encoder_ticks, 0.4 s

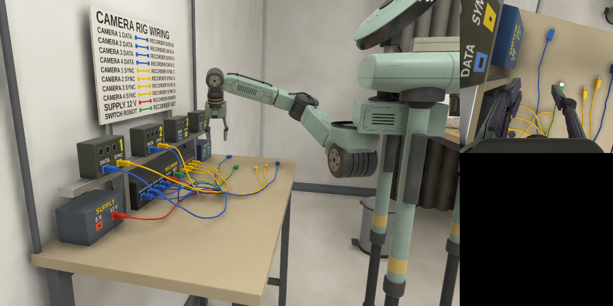R joints 68 108 -75 84 91 -108 92, 731 -276 134, 5 -26 -96, -97 -23 1, 56. Torso joints 580. Base. Camera 336 999 381, 25 -94 -23, -97 -26 0
2819,3278,1198,2999,3082,817,3100,56,580,0,0,2048

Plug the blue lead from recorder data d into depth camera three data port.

2830,3256,1146,2861,3024,844,3079,56,581,0,0,2048
